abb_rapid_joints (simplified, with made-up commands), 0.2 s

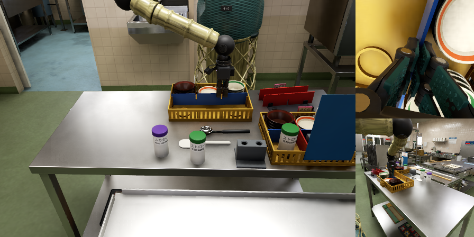R joints 93 25 66 111 -95 -68 -14, 622 30 76, -1 1 -100, -99 -17 0, 3. Torso joints 753. Base. Camera 1756 103 697, -80 -21 -56, -22 97 -4
MoveAbsJ [92.7,25.2,66.4,110.5,-95.4,-67.8,-13.7], v10, fine, tool0;
g_MoveTo 3.3;
Set_torso [753.4];
Set_base [0.0,0.0,0.0];

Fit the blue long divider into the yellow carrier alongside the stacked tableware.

MoveAbsJ [92.4,24.8,65.9,110.0,-95.7,-67.3,-13.7], v50, fine, tool0;
g_MoveTo 0.0;
